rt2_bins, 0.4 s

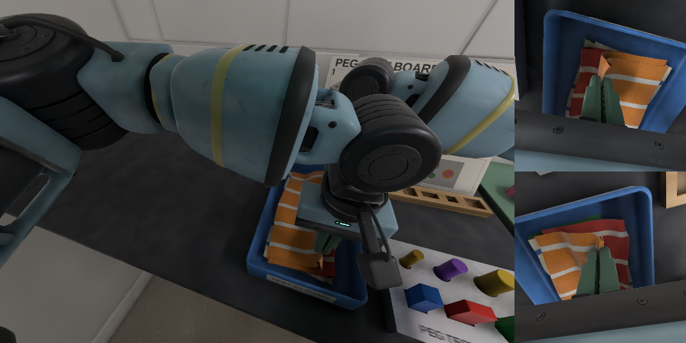R 553 -135 61, 1 1 -100, -22 -98 -1, 2. L 377 -91 61, -1 -1 -100, 20 98 -1, 2. Base. Head 6 43. Camera 230 8 363, 73 7 -68, 10 -100 0

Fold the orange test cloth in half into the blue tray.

0 126 118 115 128 128 128 248 127 117 114 128 128 128 248 128 128 128 128 128
